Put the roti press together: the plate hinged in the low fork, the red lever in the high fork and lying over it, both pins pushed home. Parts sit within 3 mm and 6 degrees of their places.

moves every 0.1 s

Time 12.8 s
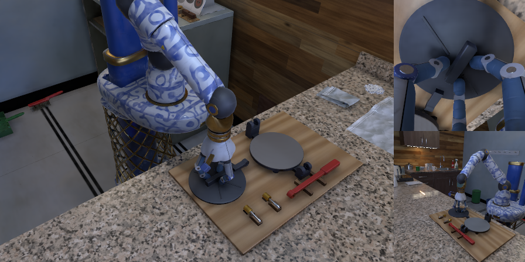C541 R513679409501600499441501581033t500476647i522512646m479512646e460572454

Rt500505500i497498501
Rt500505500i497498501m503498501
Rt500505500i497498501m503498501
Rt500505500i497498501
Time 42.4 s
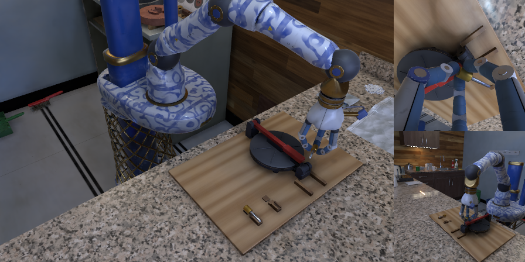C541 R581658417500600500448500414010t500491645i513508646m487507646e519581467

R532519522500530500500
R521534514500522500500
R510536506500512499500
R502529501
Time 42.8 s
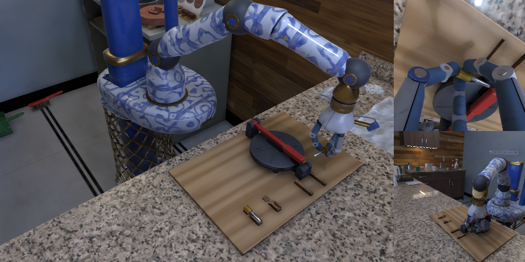C541 R593670425500600500419500442010t500491645i513508646m487507646e527588469

R498518499t500501500
R499511500500500500500
R499506500
R500503500
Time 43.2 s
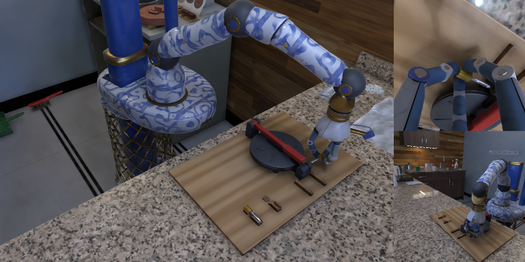C541 R593675425500600500418500442010t500491646i513507646m487507646e528589468

Rm508499497
hold
hold
hold
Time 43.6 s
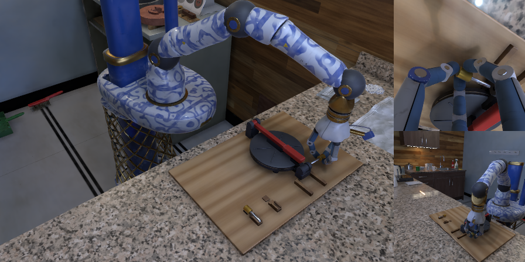C541 R593676425500600500418500442010t500491646i513508646m487508646e528589468

Rt500501499
R498500499
R497500498500499499500
R497499498501499498500
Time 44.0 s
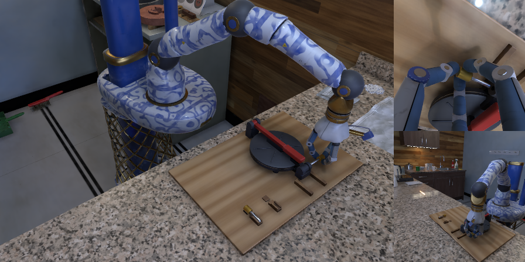C541 R592676425501600500419501441010t500491645i513507646m487508646e527589468

R497499498
R497500497
R496500497500499500500
R496500498
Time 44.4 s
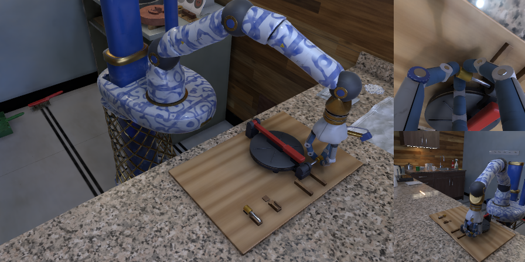C541 R591676423502600501419502441010t500491645i513508646m487508646e526588467

R497500498
R498500498
R498499498i491498496
R498499499
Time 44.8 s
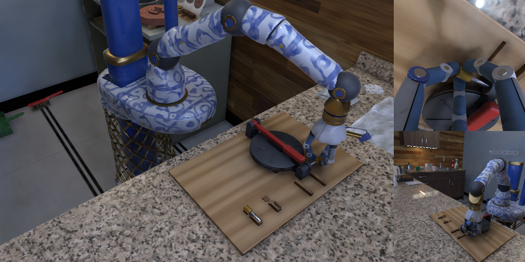C541 R590676423502600501419502441010t500491645i513508646m487508646e525588467

Ri492498496
hold
Ri492499497
hold
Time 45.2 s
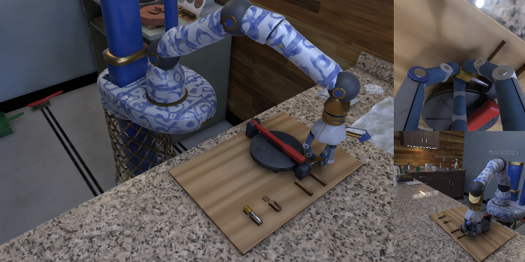C541 R590676423502600501419502441010t500491645i513508646m487508646e525588467

R497500498
R494500496
R492499495i492498496
R492499495
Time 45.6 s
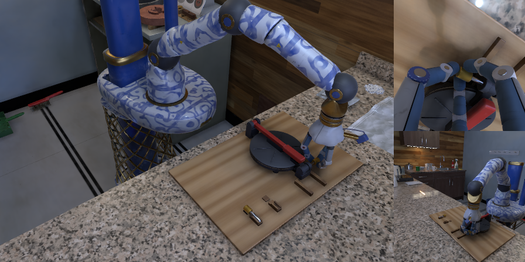C541 R587676421502600501419502441010t500491645i513508646m487508646e524587467

R493500495
R494500496
R496500497
R497500498
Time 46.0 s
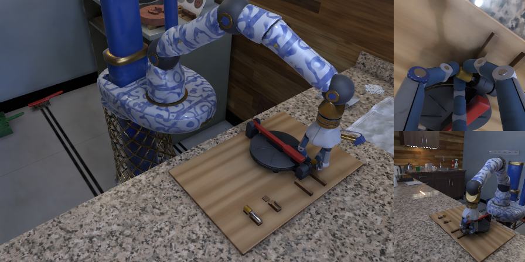C541 R585676420502600501419502441010t500491645i513508646m487508646e523586466

hold
hold
R500499500t500500501
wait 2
Rt500501499
Rt500500499i496499498m504499498
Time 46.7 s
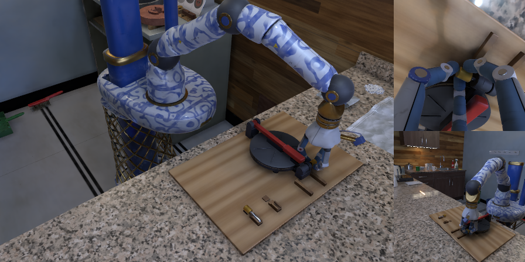C541 R585676419502600501419502441010t500491646i513508646m487508646e523586466

Rt500500499i500500501m501500500
Rt500499500i501501500m499501500
Rt500498501i501501500m499501500
Rt500497501i501501499m498502500
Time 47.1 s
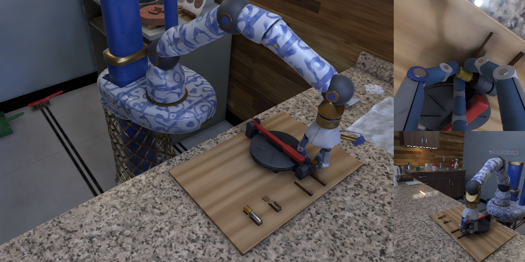C541 R585676419502600501419502441013t500490646i515508646m486508647e523586466

Rt500496501i502502500m498502500
Rt500491500i506503500m495503500
Rt500492500
Ri503502501m498501500
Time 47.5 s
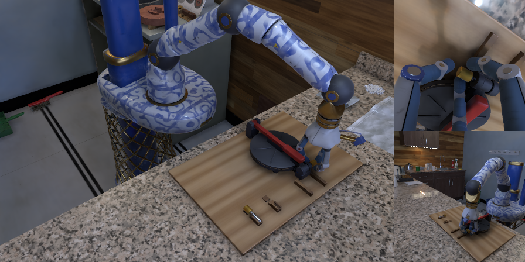C541 R585676419502600501419502441024t500482647i519511646m482511646e523586466

Rt500497500i500500501
Ri498499500
Ri498499500
hold
R501500501
R503500502
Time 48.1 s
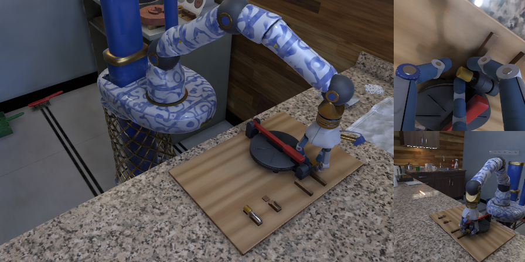C541 R585676420502600501419502441026t500479647i518510647m481511646e523586466

R506500504
R507499505
R507497506499501501500
R505496505499502502500t500505500i496497500m504498500
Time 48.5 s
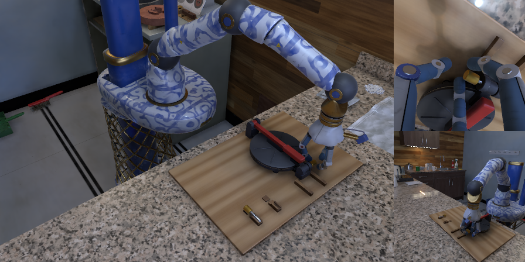C541 R588676421501600500419501441026t500479647i518510647m481511646e524587467

R503498503
Rt500505500i495497500m504497500
Rt500505500i495498500m504497500
R500499500t500505500i495498500m504497500
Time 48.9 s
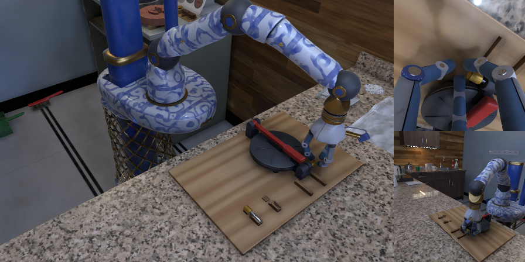C541 R588675422500600500418500442015t500485647i513507647m486508647e525587468

Rt500505500i495497500m504498500
R499500499t500505500i495497500m504498500
R498500499t500505500i495497500m504498500
R497500498t500505500i495497500m504497500
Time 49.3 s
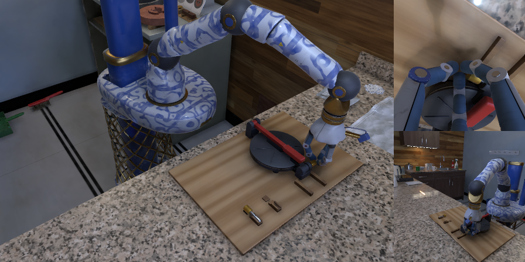C541 R588675422500600500418500442004t500491647i508505647m490506647e525587467

R497499498t500505500i495497500m505497500
R497499497i496498499m505497500
R496500497t500503499i496497498m503499499
R496500498t500506497i492495495m506497496
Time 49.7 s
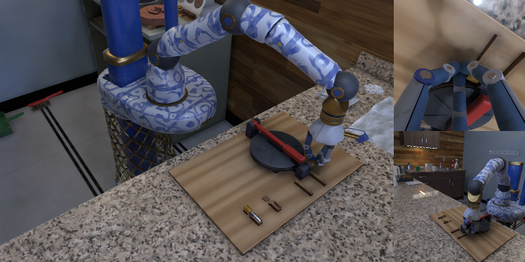C541 R587675421500600500418500442000t500493648i507504648m493504648e524587467

R497500498i493496496m505497496
R497500498t500506497i493496496m506496497
Ri493496496m506497497
R498500499
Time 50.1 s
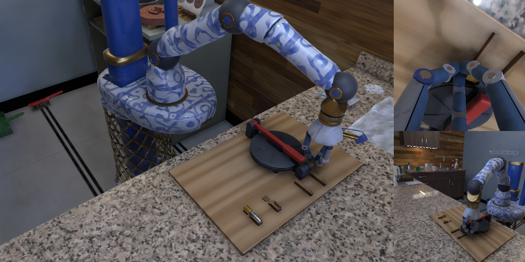C541 R586675420500600500418500442000t500493648i506503648m493503647e524586467

R498500499i493497496
Rt500505497
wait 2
R500500500t500503498i495499497m504499498
R501500501t500496499i503504499m497503499
R502500502t500487499i511508499m490507500
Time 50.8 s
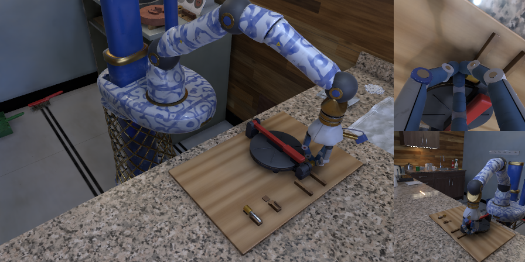C541 R586675421500600500418500442001t500491647i507504647m492504646e524586467

R503498502t500497500i502503500m499501500
R502490501t500495500i506504500m496503500
R499480500500499500500t500494500i507504500m495503500
R492468495500495500500t500490500i510505500m491506500
